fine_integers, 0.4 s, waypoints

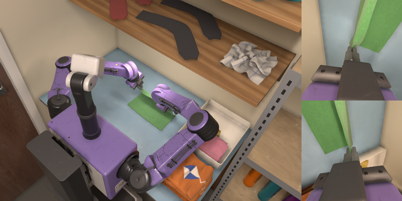R 514 -47 108, 43 0 -90, 90 0 43, 5. L 527 177 108, 42 0 -91, -91 0 -42, 4. Base. Camera -241 -493 1189, 51 39 -76, 64 -77 4
51430,-4665,10757,19720,19744,4466,491,52684,17655,10777,-19760,19789,-4342,374,0,0,0

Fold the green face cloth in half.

47283,-4683,6479,19126,19138,5333,0,49377,17726,6507,-19264,19345,-5101,610,-1,0,3
